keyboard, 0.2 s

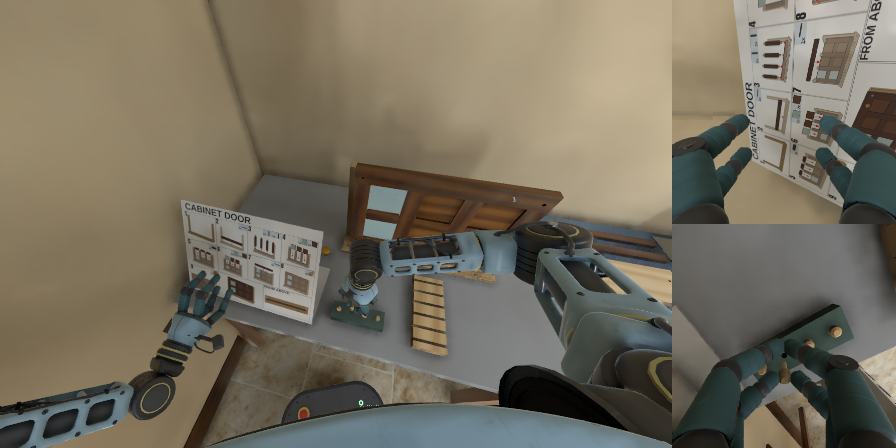R 60 619 237, 0 100 0, 72 0 -69, 0, tips 19 -6 131, 19 7 131, -19 14 131, -19 -12 131. L -299 527 239, 23 0 97, 0 100 0, 66, tips 18 41 131, 19 -41 131, -19 -41 131, -19 41 131. Base. Camera 1464, 0 77 64, 100 0 0

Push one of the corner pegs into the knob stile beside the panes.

R> r6 L> x1
